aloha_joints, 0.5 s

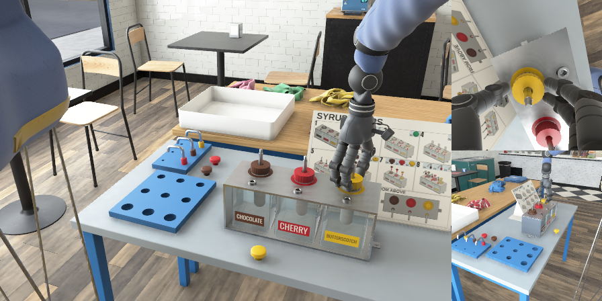R joints 79 86 -108 99 -62 -6 -45, 510 -730 182, -1 0 -100, -84 54 1, 58, tips 0 -41 176, 15 40 178, -15 40 178. Torso joints 931. Base. Camera -485 -648 727, 87 23 -44, 24 -97 -2
[1.386, 1.497, -1.890, 1.733, -1.082, -0.097, -0.783, 0.38, 0.000, -0.041, 0.176, 0.015, 0.040, 0.178, -0.015, 0.040, 0.178, 0.931, 0.000, 0.000, 0.000]

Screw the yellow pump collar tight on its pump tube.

[1.382, 1.495, -1.887, 1.732, -1.083, -0.093, -1.722, 0.39, 0.000, -0.041, 0.176, 0.015, 0.040, 0.178, -0.015, 0.040, 0.178, 0.932, 0.000, 0.000, 0.000]
